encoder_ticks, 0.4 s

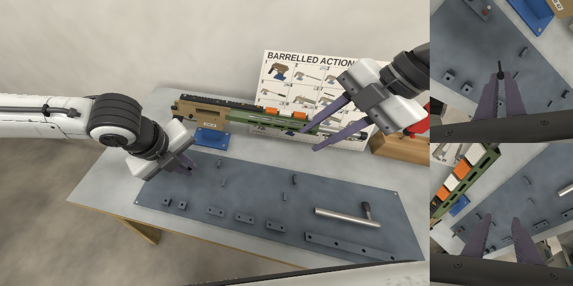R joints 76 78 -62 122 102 -83 -67, 396 -264 1023, 16 34 -93, -90 -33 -28, 38. L joints 96 35 -104 123 75 -60 -59, 403 32 922, 21 -31 -93, 45 -81 38, 12. Torso joints 378. Base. Head -6 51. Camera 146 -8 1342, 63 -7 -78, -10 -99 0
2907,2933,1346,3441,3213,1106,1285,38,3137,2450,859,3445,2898,1370,1381,12,378,0,0,2048,1981,2627

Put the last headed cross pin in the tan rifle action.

2911,2935,1337,3442,3211,1111,1284,38,3040,2411,774,3494,2278,1366,1513,0,380,0,0,2048,1981,2627
